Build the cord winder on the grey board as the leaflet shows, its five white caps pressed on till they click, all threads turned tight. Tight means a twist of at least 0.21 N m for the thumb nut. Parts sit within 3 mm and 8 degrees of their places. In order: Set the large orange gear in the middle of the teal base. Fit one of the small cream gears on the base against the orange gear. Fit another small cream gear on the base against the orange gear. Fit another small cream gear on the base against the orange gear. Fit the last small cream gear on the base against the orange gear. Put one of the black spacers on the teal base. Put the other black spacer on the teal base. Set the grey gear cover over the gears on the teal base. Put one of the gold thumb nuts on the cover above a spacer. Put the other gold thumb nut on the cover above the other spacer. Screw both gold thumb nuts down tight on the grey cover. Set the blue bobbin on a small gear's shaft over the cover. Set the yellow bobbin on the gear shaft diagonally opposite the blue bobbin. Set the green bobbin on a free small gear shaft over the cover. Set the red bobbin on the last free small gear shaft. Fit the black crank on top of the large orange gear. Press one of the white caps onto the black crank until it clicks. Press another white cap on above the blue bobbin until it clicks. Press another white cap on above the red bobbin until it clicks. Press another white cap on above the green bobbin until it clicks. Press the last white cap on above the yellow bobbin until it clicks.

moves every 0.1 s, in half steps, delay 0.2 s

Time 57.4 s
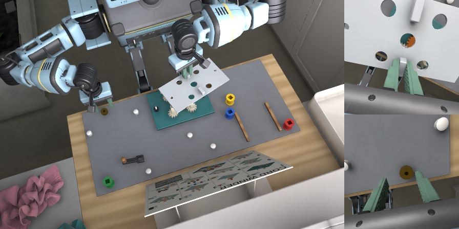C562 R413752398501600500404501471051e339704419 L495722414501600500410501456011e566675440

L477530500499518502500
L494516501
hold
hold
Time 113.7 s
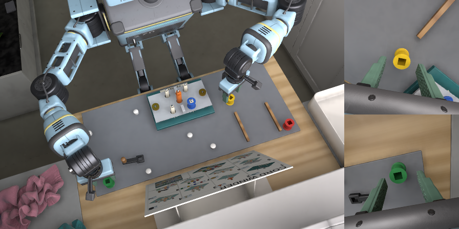C562 R424747324500600500405500470056e383701389 L542747404500600500426500433056e594695460

L500538500500494500500
L500538500
L500524500
L500510500
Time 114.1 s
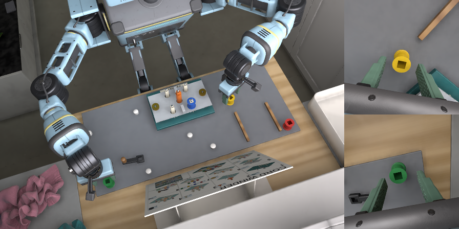C562 R424747324500600500405500470056e383701389 L542752404500600500428500431056e594698460

hold
hold
L500500500500500500460
L500500500500500500460
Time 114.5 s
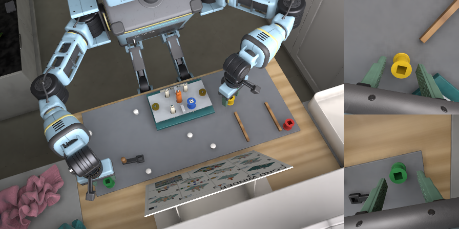C562 R424747324500600500405500470056e383701389 L542754404500600500428500431056e594698460

L500500500500500500460
L500500500500500500465
hold
hold
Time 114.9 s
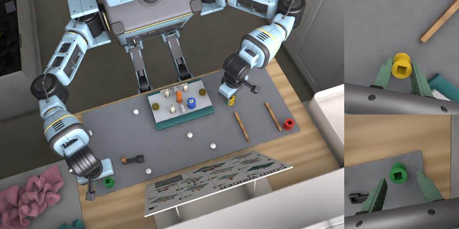C562 R424747324500600500405500470056e383701389 L542754404500600500428500431033e594699460

L497484500
L494452501
L476430501500504500500
L449426503500512500500
L428434507500518500500
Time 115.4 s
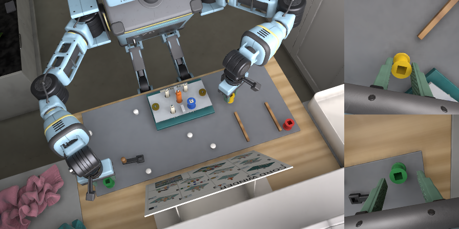C562 R425747324500600500405500470056e383701389 L539745404500600500427500432033e593695459

Re498500499 L415444507500520500500e457460458
L407452508500520500500
L406458510502518501500
L404460508502520501500
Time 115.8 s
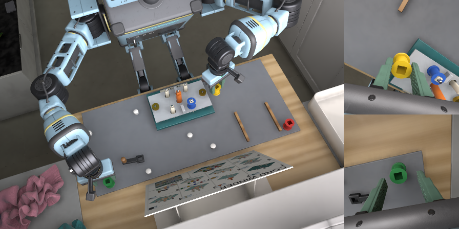C562 R424748324500600500405500470056e383701389 L522733406501600500418500443033e584687450

L405464507500520500500
L404464508499520502500e430468460
L401466509499520502500e427470463
L404480508500522500500e426480465
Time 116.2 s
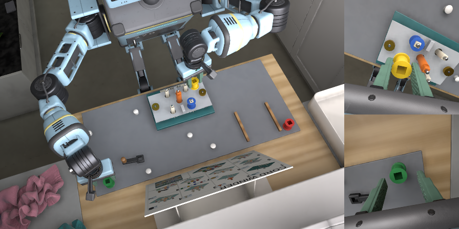C562 R424747324500600500405500470056e383701389 L501725408500600500410500456033e570681440

L404504508500524500500e423492465
L424528506499520502500
L455552505
L480550502
